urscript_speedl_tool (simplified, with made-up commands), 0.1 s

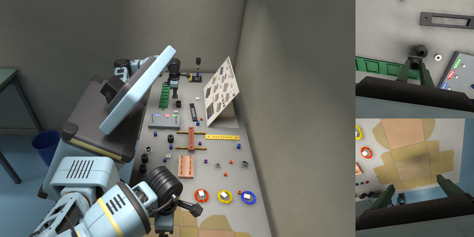R -34 706 333, 0 100 0, -4 0 -100, 110. L -20 900 1285, 0 100 0, -8 0 -100, 25. Base. Camera 983, 0 65 76, 100 0 0

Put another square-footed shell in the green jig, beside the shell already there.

right: speedl(in_tool([0.000, 0.000, 0.000, 0.00, 0.00, 0.00]), a=5)
right: rq_move(0)
left: speedl(in_tool([-0.117, -0.202, -0.001, -0.03, 0.00, 0.19]), a=5)
left: rq_move(207)
set_base([0.000, 0.000, 0.00])
